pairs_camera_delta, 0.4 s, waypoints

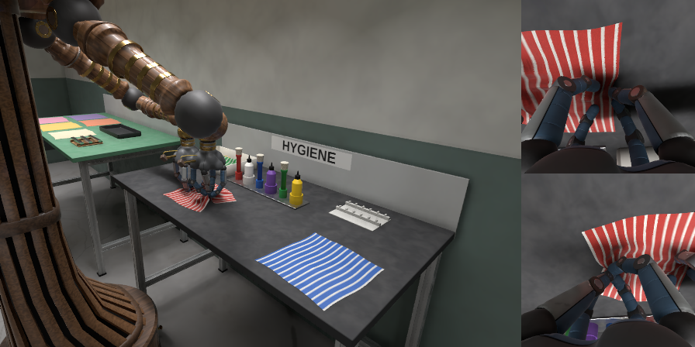R -199 79 1229, -3 94 33, 11 -33 94, 0, tips 0 8 175, 14 -1 169, 0 21 173, -13 3 175. L -305 51 1373, -2 94 34, -100 -5 6, 34, tips 0 14 179, 34 0 179, 0 -40 179, -21 2 181. Base. Camera 529, 2 -94 -33

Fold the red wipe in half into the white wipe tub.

R: position x=-2 y=-1 z=+2 thumb thumb_x=+0 thumb_y=+23 thumb_z=-18 index index_x=-18 index_y=+1 index_z=-13 middle middle_x=+0 middle_y=-29 middle_z=-20 ring ring_x=+35 ring_y=-3 ring_z=-27 | L: position x=+0 y=+5 z=-3 rotation rx=-0.7 ry=+0.0 rz=-0.1 grip=-9 thumb thumb_x=+0 thumb_y=-10 thumb_z=-1 index index_x=+0 index_y=+0 index_z=+0 middle middle_x=+0 middle_y=-1 middle_z=+0 ring ring_x=+11 ring_y=-2 ring_z=-2 | base forward=+0 left=+0 turn_left=+0.0
